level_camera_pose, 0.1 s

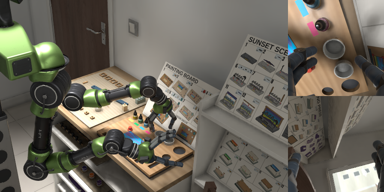R 131 912 1148, 96 -24 -10, -24 -97 2, 126, tips 0 -75 146, 12 74 147, -12 74 147. L 97 1056 1496, -2 100 0, 98 2 20, 68, tips 0 43 145, 12 -42 146, -12 -42 146. Base. Camera 1952, 1 51 86, 100 -1 0
R533728537596476490476403502126t500500500i500500500m500500500 L524764624498600500598502520068t500500500i500500500m500500500 B500500500

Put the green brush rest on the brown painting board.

R533728537596476489476403502126 L522764627497600499598503522068
